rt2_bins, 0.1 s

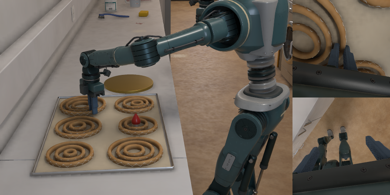R 314 -160 221, 0 0 -100, 0 -100 0, 110. L 478 452 20, 0 0 -100, -95 32 0, 11. Base. Camera -583 1612 689, 53 -76 -37, -82 -57 -1

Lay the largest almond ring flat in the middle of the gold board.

0 128 128 128 128 128 128 0 128 122 136 128 128 128 235 128 128 128
